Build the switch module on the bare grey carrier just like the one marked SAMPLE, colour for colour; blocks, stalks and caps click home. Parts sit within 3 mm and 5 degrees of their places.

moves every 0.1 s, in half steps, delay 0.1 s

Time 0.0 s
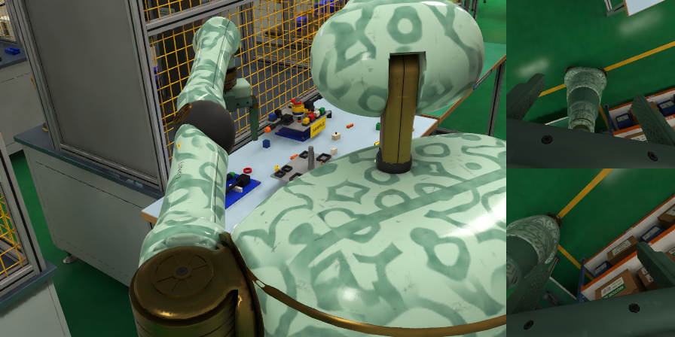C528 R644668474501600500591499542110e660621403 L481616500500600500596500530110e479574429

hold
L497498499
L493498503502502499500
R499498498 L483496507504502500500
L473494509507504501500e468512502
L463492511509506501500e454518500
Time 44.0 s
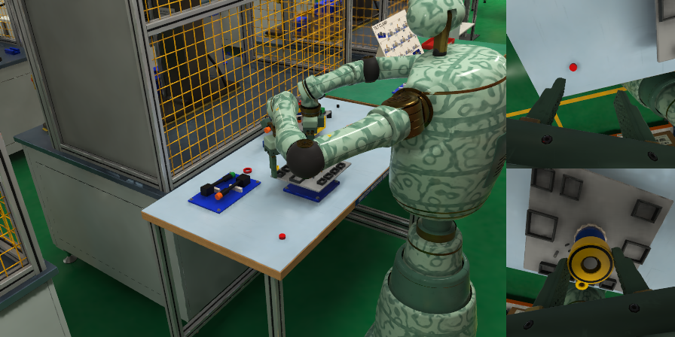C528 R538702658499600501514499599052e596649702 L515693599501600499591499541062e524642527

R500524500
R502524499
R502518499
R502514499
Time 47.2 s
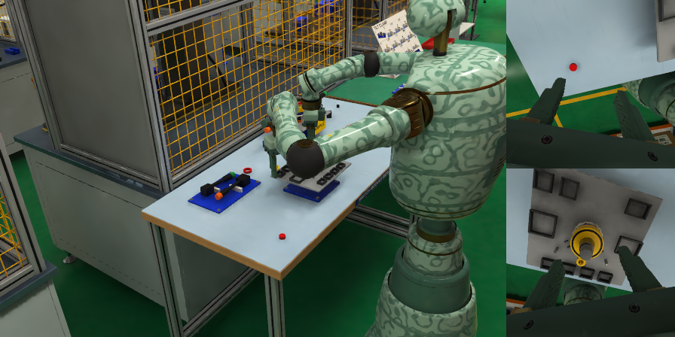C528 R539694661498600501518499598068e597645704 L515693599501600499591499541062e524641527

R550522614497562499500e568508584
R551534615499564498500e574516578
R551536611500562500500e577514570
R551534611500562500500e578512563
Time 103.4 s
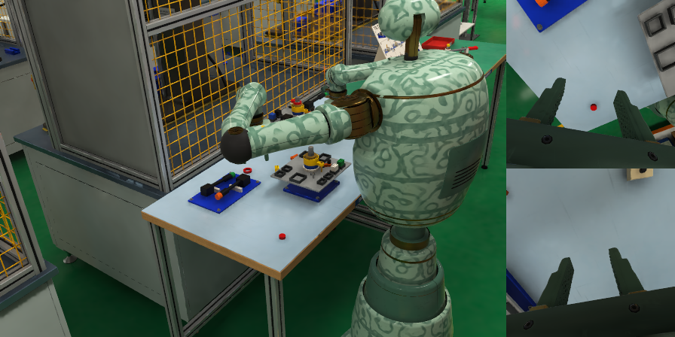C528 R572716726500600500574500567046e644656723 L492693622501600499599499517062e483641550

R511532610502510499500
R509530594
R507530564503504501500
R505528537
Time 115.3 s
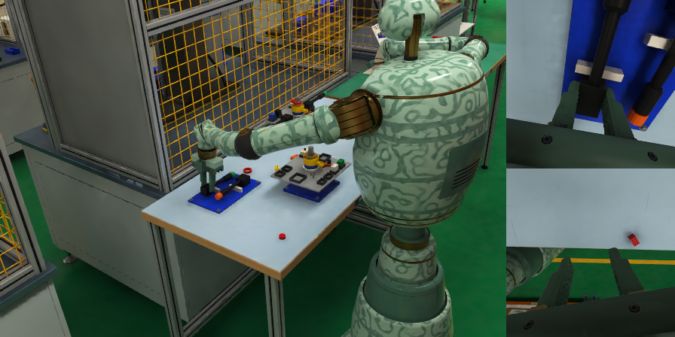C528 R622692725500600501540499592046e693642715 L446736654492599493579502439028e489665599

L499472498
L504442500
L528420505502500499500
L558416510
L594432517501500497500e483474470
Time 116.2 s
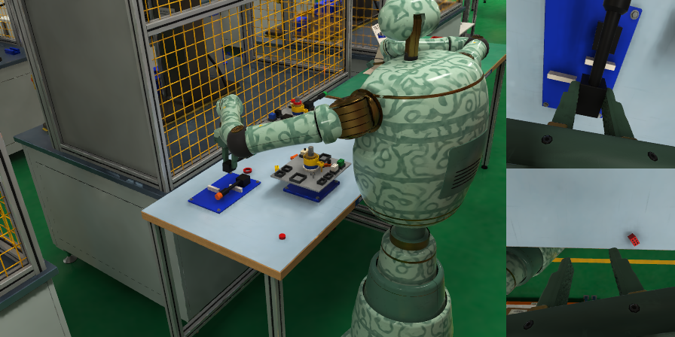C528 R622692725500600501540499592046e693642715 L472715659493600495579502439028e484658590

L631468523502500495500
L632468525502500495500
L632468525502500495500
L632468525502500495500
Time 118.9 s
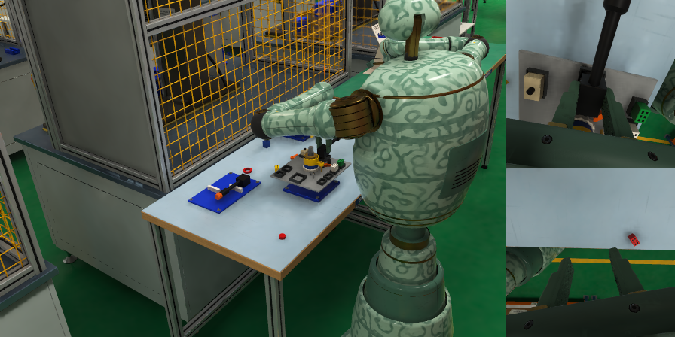C528 R622692725500600501540499592046e693642715 L553716674505600499579495439028e501660622

L500512500
L497506499
L499504498500500506500
L502506499500500511500
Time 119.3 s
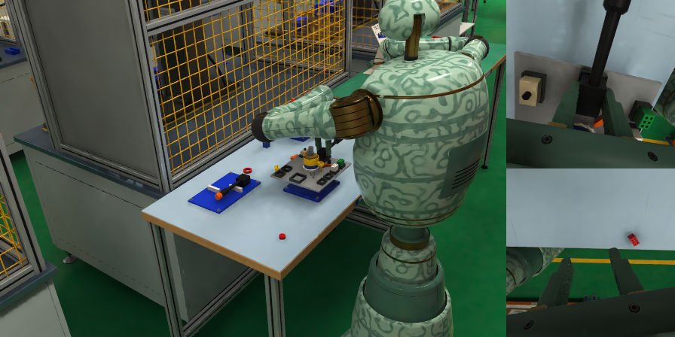C528 R622692725500600501540499592046e693642715 L553718674505600499580495440028e501662621

L502506499
hold
hold
L499514498e504518494
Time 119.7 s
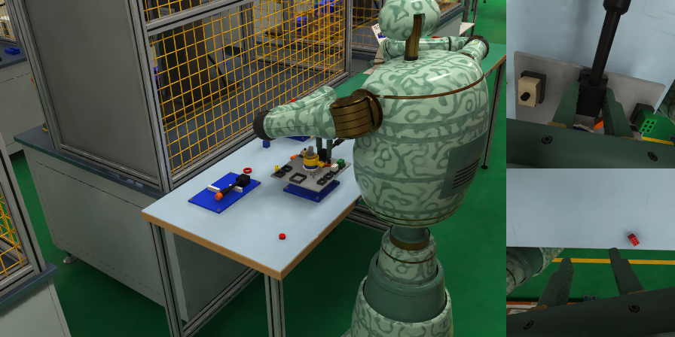C528 R622692725500600501540499592046e693642715 L553719674500600499580499439028e502662623

L500526500
L499528498
hold
L499526498
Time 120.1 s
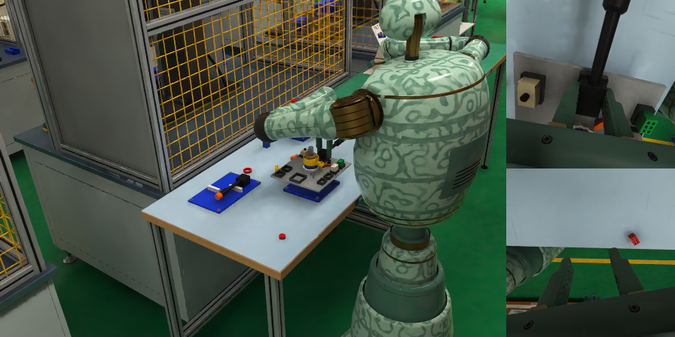C528 R622692725500600501539499592046e693641715 L553720674500600499579499439028e503663622

hold
L499524498
L499512498
L499500498
L499496498
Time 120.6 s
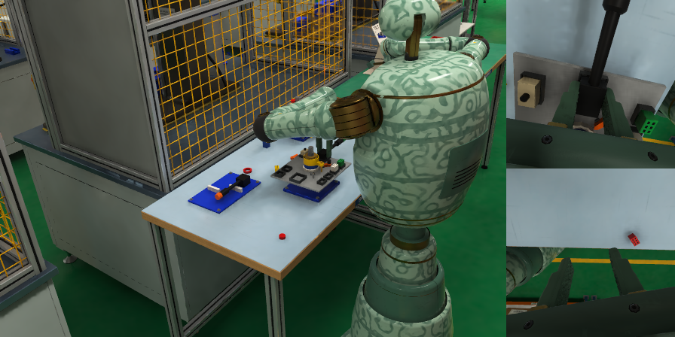C528 R622692725500600501540499592046e693642715 L553720674501600499579499439028e503663622

hold
hold
hold
L499496498500500500515
hold
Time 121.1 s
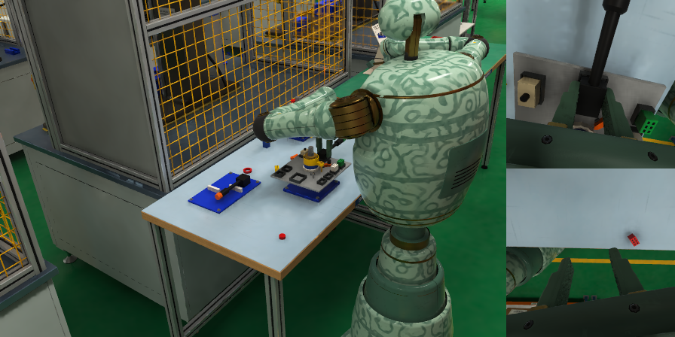C528 R622692725500600501540499592046e693641715 L553720674501600499579499439028e502663622

hold
L502500499
hold
hold
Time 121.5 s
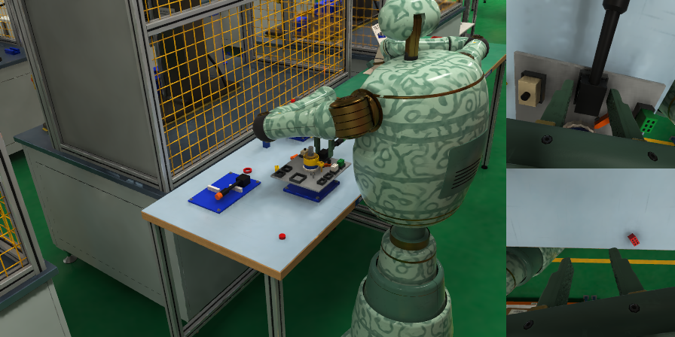C528 R622692725500600501540499592046e693641715 L553719674501600499579499439043e502663622

hold
R514518507500494500484 L499474498
R530540520500486500500 L499446498
R548562532498478501500 L497418497500498500500
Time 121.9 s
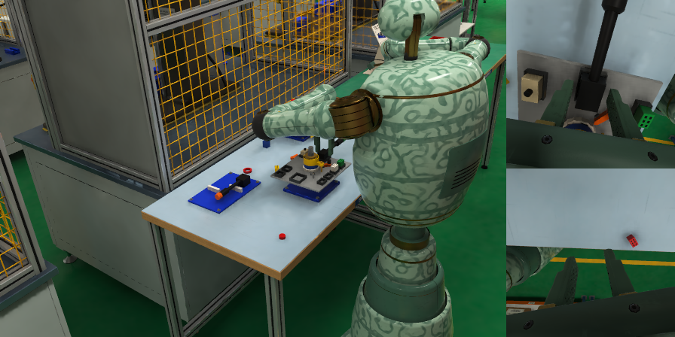C528 R623695726500600501536499593030e694642714 L553716674501600499579499439043e502661622

R562578539500472500500 L489404489498494501500
R569586545500468500500 L459422465498484501500e462440471
R569588545500468500500 L431450438499472498500e444462433
R561580542502470499500 L412474424499466498500e434474404
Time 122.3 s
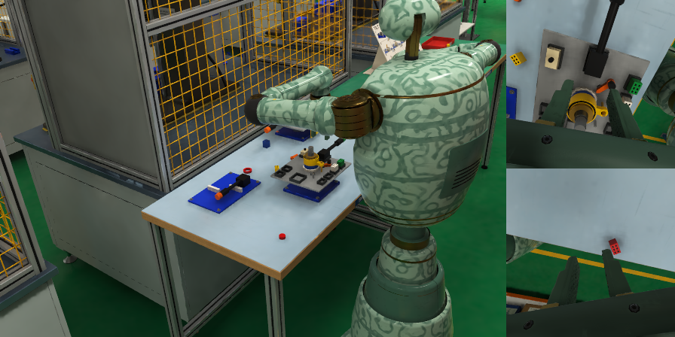C528 R637712735500600500516500599030e701644709 L547699669500600499584499446043e497647621

R551570535503474501500 L406488420498464501500e440482393
R538558523503482501500 L405492418498464501500e450488386
R523544514 L407494418497464499500
R509522505502496499500 L407494418497464499500
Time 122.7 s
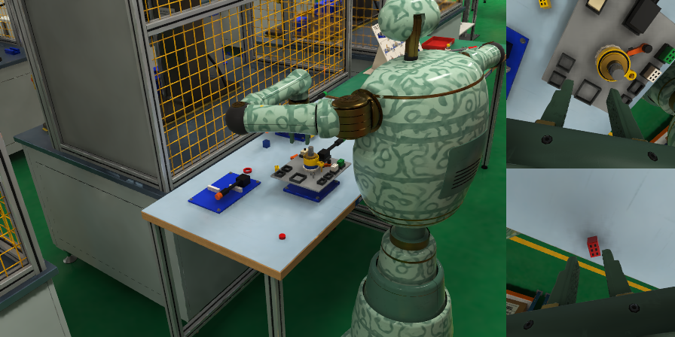C528 R646725741500600500500500600030e704645706 L530696655501600500594499467043e484643598

L405494418498462501500
R500500500 L405494418498462501500
L408494419498464501500
L417494426498468501500
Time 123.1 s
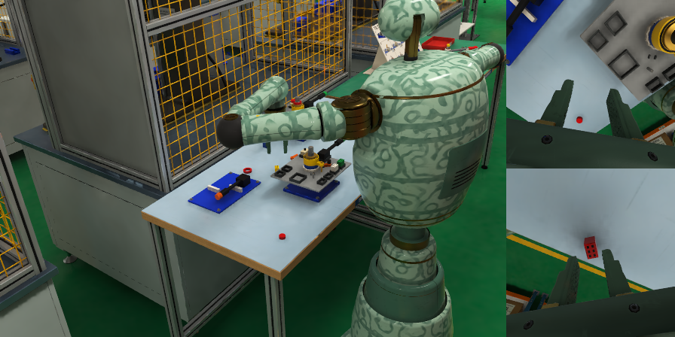C528 R647728742501600501498499600030e704646707 L508694635502600500600498497043e480641571

L428494437498472501500
L443496452498478501500
L460498467498484501500
L480498483
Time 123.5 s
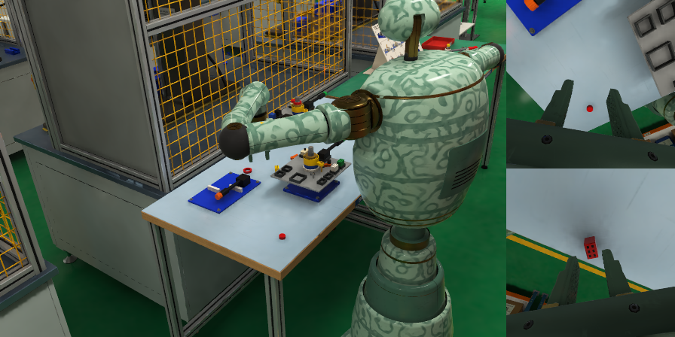C528 R647728742501600501498499600030e704646707 L494693623502600500599498516043e482639553

hold
hold
L500500500
hold
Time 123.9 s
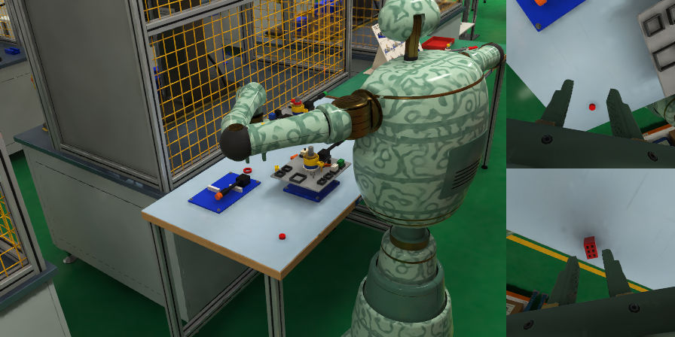C528 R647728742501600501499499600030e704646707 L492693622502600499598498518043e483639550

hold
hold
R499498498
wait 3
R501522502500502500500
R501544502499504503500
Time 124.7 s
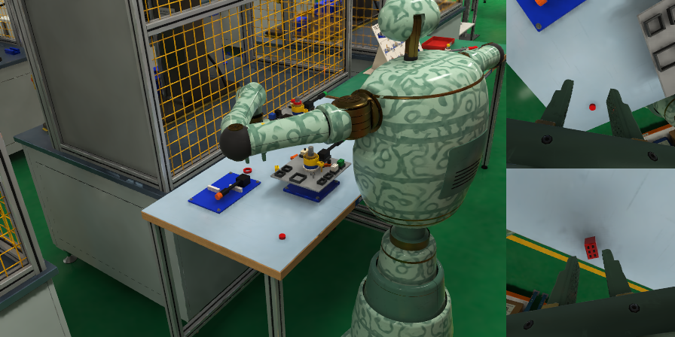C528 R647728742501600501499499600030e704646707 L492693622502600499598498518043e483639550

R500546500
R500532500
R502518499502500499500
R500508500
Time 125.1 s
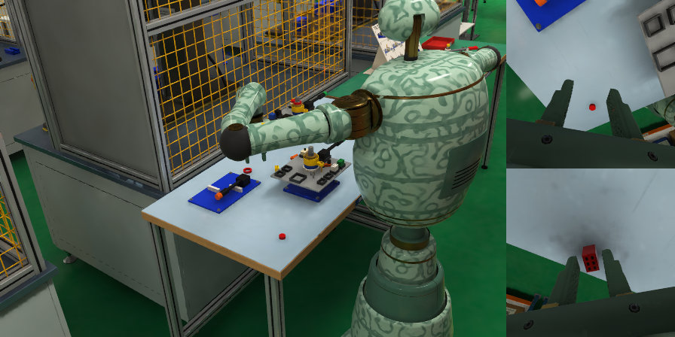C528 R647737743500600500500500600030e702649708 L492693622502600499598498518043e483639550

hold
hold
R499500498500500500470
hold
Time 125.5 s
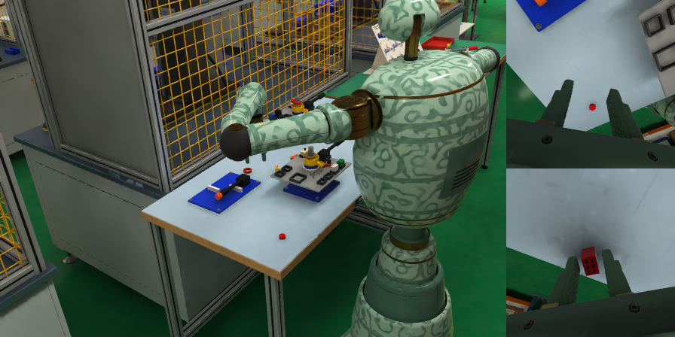C528 R647738743500600501500499600030e701650708 L492693622502600499598498518043e483639550

hold
hold
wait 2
R496476495
R488454486
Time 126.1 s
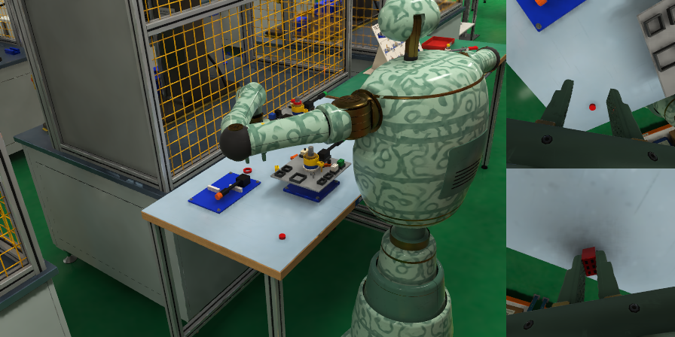C528 R647738742500600501500499600015e701650708 L492693622502600499598498518043e483639550

R462448462500502500500
R436454436
R422458422498502501500
R418460417498502501500
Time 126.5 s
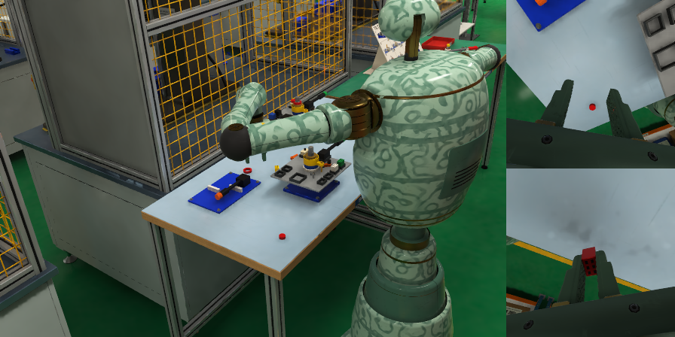C528 R637727732500600501501499600015e702648708 L492693622502600499598498518043e483639550

R417460416497504499500
R417460416e439516536
R417460416500502500500
R417460416500502500500
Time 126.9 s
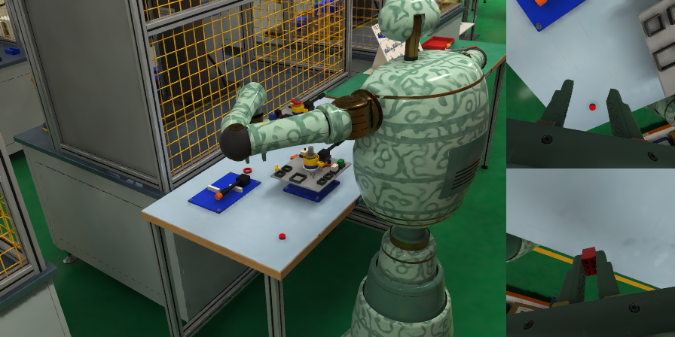C528 R619718715500600501504499600015e692652714 L492693622502600499598498518043e483639550

R417462416498504501500
R417462416
R417460416500502500500
R417460416500504500500
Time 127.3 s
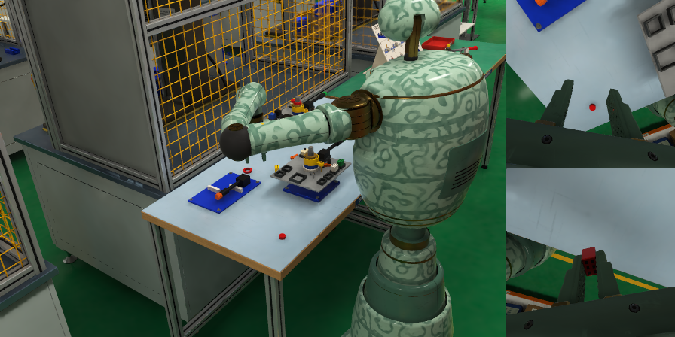C528 R600710696499600501506499600015e671654722 L492693622502600499598499518043e483639550

R417460416
R420462417498502501500
R427464424498502501500
R438470435498504501500
